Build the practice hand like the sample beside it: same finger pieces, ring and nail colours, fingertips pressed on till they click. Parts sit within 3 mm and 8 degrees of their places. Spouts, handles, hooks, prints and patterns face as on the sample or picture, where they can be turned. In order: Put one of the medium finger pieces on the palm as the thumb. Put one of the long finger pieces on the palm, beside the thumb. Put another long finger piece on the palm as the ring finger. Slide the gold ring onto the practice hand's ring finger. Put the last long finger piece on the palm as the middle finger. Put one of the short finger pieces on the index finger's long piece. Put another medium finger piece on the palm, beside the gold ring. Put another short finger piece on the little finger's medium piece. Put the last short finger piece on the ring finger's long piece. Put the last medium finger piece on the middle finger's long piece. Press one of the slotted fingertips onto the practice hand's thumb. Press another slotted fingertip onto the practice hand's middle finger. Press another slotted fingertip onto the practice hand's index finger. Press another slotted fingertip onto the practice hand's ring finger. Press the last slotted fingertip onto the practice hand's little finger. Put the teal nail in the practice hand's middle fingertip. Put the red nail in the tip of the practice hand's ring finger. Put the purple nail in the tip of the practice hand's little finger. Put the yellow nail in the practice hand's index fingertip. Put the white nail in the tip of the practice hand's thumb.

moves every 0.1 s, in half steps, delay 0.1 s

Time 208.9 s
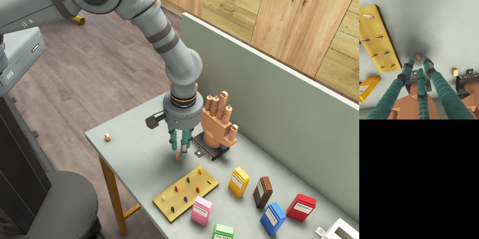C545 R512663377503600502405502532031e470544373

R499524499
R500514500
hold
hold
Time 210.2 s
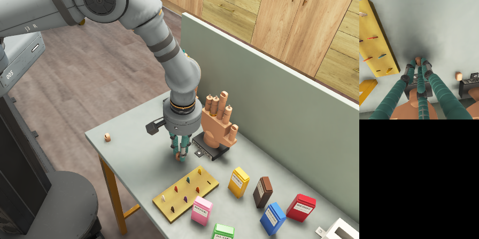C545 R512667377503600502405502532019e472548373

R503460500500502500500
R508432500500518500500
R517412501500534503500
R522406504500544503500
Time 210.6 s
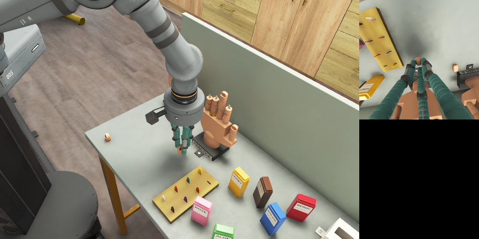C545 R513656377504600502409503541019e470542373

R527410505499550501500
R528416504499554501500
R527422503500556503500
R528424504500556503500
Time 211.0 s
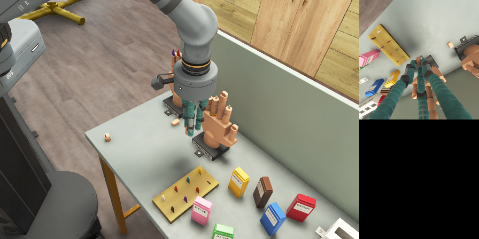C545 R519637378503600500431502572019e467532375

R528426504499554501500
R529428505499554499500
R531430504499554499500
R531432504500554500500
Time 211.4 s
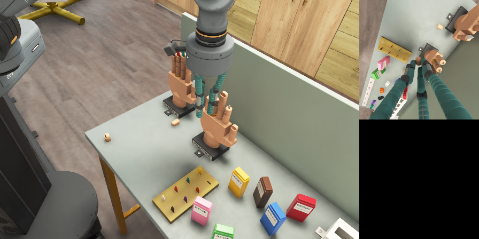C545 R525621379503600499466502594019e467527377

R534436504500554500500
R541444506497554500500
R546456506497552500500
R552482506499548499500
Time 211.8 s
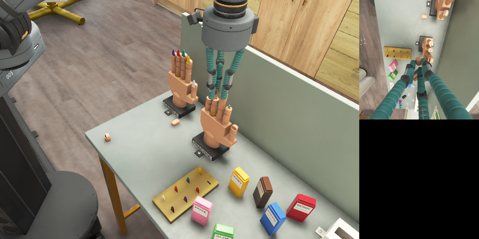C545 R533607380503600497507503600019e471528381

R554508505499540499500
R539528504499526499500
R524538502499514499500
R511534500
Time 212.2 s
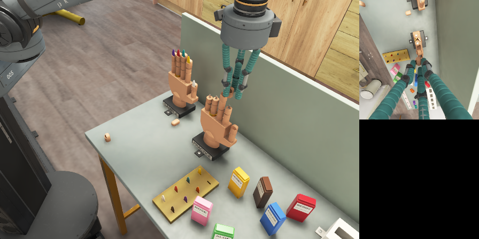C545 R542609381502600495533504594019e481539386

R504526499501502499500
R500514500
hold
R500500500
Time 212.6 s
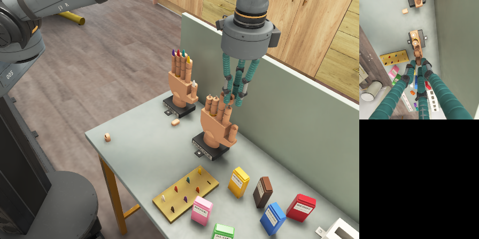C545 R543614381502600496534503594019e482542386

hold
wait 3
R500502500
R501506499501498501500
R501510499
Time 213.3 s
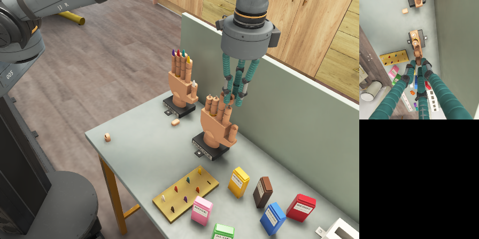C545 R543614381503600496534503594019e482542386

R501510499
R500510500e497506494
R500510500
R500508500
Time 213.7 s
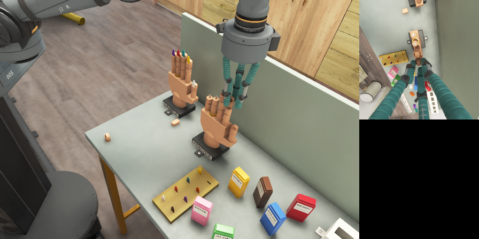C545 R543616381502600496533503594019e482543385

hold
hold
R500512500
R500516500
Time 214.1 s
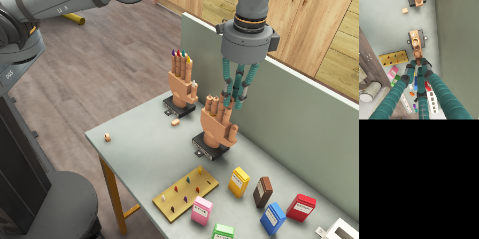C545 R543616381502600497533502594019e482544385

R500520500
R500524500
R500528500
R500532500
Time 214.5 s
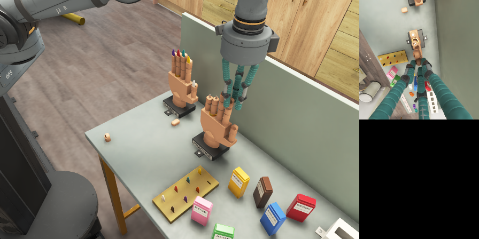C545 R543617381503600497533502594019e482544384

R500536500
R500540500
R500544500
R500548500
